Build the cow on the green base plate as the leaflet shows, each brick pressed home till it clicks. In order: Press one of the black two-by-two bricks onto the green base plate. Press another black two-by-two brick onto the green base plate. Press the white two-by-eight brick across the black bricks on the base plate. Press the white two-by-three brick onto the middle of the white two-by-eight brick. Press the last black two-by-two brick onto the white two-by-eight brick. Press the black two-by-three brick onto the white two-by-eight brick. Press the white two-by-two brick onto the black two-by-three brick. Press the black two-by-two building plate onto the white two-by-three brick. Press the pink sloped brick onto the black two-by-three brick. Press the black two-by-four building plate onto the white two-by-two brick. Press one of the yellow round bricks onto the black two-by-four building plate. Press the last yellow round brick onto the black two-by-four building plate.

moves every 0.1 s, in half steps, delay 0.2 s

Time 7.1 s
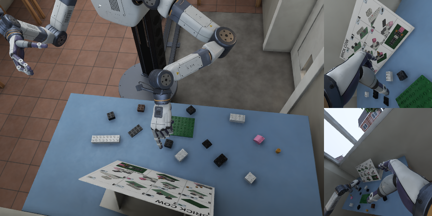C560 R364667410593519470469503405096t515488623i521606624m504606625r487607622l472604602e335722501 L485720348529594482537506593072t515512623i515395624m506456575r490460566l479461560e545686431

L501504504
L500500500
hold
hold
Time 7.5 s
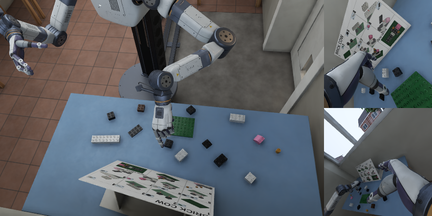C560 R364667410593519470469503405096t515488623i521606624m504606625r487607622l472604602e335722501 L485722350529595488535502594072t515512623i515395624m506456575r490460566l479461560e544687431

hold
L500520500t500496502i500508502
L500540500t500488502i500518502
L500550500t500487501
L500544500t500488501i500511500
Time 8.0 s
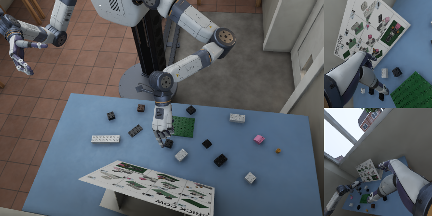C560 R364667410593519470469503405096t515488623i521606624m504606625r487607622l472604602e335722501 L485725350529595487535502594067t515510623i515399625m506456575r490460566l479461560e544687431

L501528502t500493500i500508500
L500510500i500504500
Lt500498498i500504500
Lt500492499
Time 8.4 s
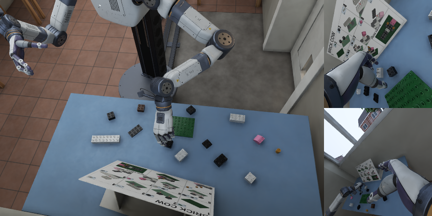C560 R364668410593519470469503405096t515488623i521606624m504606625r487607622l472604602e335722501 L485732350529595488535502594045t515496626i515415626m506456575r490460566l479461560e544691433

Lt500497500i500506499m500500499l500499499
Lt500497500i500501500l500499500
Lt500495500i500504500
Lt500487499i501510499m500500497r500500497l500500498
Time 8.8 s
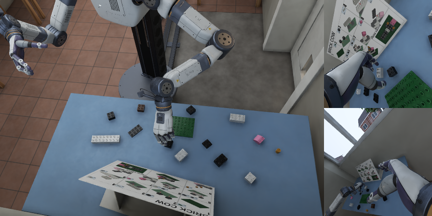C560 R364668410593519470469503405096t515488623i521606624m504606625r487607622l472604602e335722501 L485732350529595487535502594037t515491624i515421625m506456574r490460566l479461559e544691433

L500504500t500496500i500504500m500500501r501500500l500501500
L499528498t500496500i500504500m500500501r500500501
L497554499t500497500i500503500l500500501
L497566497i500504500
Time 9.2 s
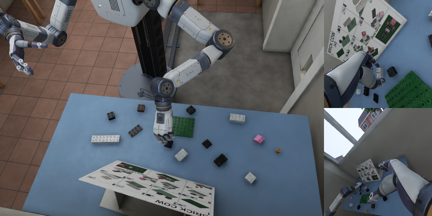C560 R364667410593519470469503405096t515488623i521606624m504606625r487607622l472604602e335722501 L485733350529595487535502594026t515483624i515427625m506456573r491460565l479461559e544691433

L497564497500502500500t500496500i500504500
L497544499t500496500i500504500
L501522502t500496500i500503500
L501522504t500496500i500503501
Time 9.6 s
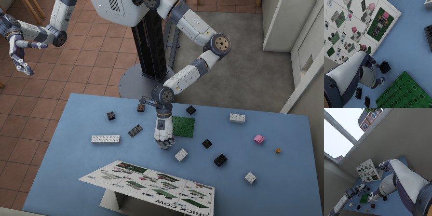C560 R364667410593519470469503405096t515488623i521606624m504606625r487607622l472604602e335722501 L484745349529595486536503593020t515479624i515432625m506456574r490460566l478461559e541697434

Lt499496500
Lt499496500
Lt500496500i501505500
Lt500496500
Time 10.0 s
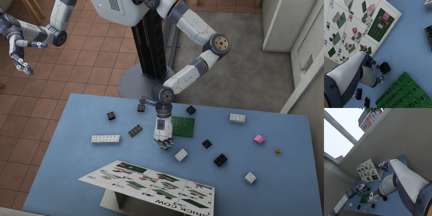C560 R364667410593519470469503405096t515488623i521606624m504606625r487607622l472604602e335722501 L484745349529595485536504593014t515474624i515434625m506456574r490460566l478461559e541697434

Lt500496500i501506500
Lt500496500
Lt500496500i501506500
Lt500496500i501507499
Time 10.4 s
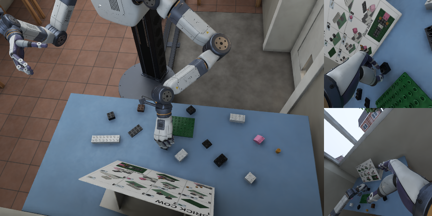C560 R364667410593519470469503405096t515488623i521606624m504606625r487607622l472604602e335722501 L484744349528595485536504593009t515469624i515435626m506456574r490460566l478461559e541697434

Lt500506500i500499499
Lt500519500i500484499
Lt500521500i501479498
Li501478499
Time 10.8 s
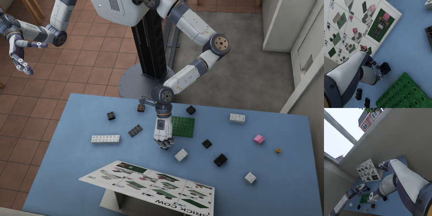C560 R364667410593519470469503405096t515488623i521606624m504606625r487607622l472604602e335722501 L484745349529595485536504593009t515469624i515434625m506456574r490460566l478461559e541697434

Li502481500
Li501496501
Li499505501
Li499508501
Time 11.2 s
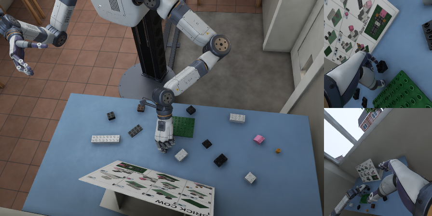C560 R364668410593520470469503405096t515488623i521606624m504606625r487607622l472604602e335722501 L485748350529595487536502593038t515487624i516412624m506456574r490460566l478461559e541698435

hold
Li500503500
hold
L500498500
